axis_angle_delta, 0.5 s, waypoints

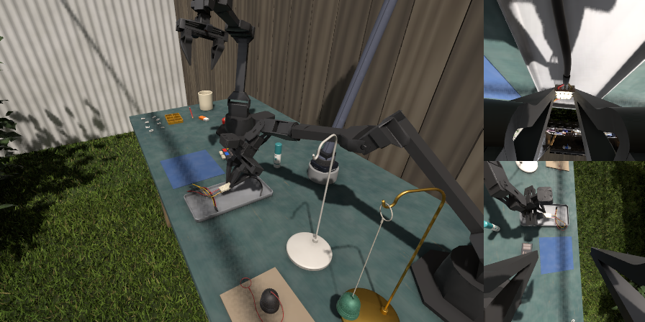R 312 -256 373, 30 30 -91, 95 -6 29, 66. L 323 -87 47, 60 -6 -79, 5 100 -4, 22. Camera 619 479 526, -44 -73 -53, -85 52 -1

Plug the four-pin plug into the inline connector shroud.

right position: 0.0 0.0 0.0; rotation: 0.54 0.75 0.37 0.6; gripper: 6.6
left position: 0.1 -0.3 -2.6; gripper: 1.8
